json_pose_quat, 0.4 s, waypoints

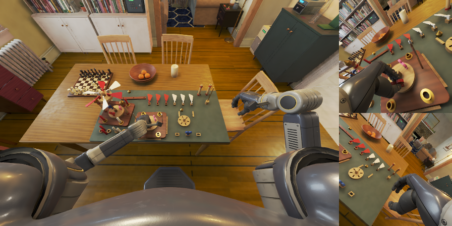R 413 -338 318, 0 0 -100, 98 18 0, 30, tips 15 24 125, 23 69 125, 7 69 126, -10 41 66, -21 39 59. L 434 140 93, 3 -5 -100, -99 -16 -2, 2, tips 16 -36 124, 27 -52 126, 8 -55 125, -10 -43 56, -22 -42 51. Base. Head 0 58. Camera 101 -1 784, 53 0 -85, 0 -100 0
{"right": {"position": [0.413, -0.338, 0.318], "rotation": [0.001, 0.642, 0.767, 0.001], "gripper": 0.030, "thumb": [0.015, 0.024, 0.125], "index": [0.023, 0.069, 0.125], "middle": [0.007, 0.069, 0.126], "ring": [-0.010, 0.041, 0.066], "little": [-0.021, 0.039, 0.059]}, "left": {"position": [0.434, 0.140, 0.093], "rotation": [0.012, 0.761, -0.649, 0.027], "gripper": 0.002, "thumb": [0.016, -0.036, 0.124], "index": [0.027, -0.052, 0.126], "middle": [0.008, -0.055, 0.125], "ring": [-0.010, -0.043, 0.056], "little": [-0.022, -0.042, 0.051]}, "base": [0.000, 0.000, 0.000], "head": [-0.001, 1.012]}

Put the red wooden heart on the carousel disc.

{"right": {"gripper": 0.031, "ring": [-0.010, 0.040, 0.065], "little": [-0.021, 0.039, 0.060]}, "left": {"position": [0.433, 0.140, 0.095], "rotation": [0.013, 0.761, -0.649, 0.027], "gripper": 0.011, "thumb": [0.016, -0.032, 0.124], "index": [0.026, -0.058, 0.126], "middle": [0.008, -0.060, 0.126], "ring": [-0.010, -0.044, 0.056], "little": [-0.021, -0.041, 0.052]}}
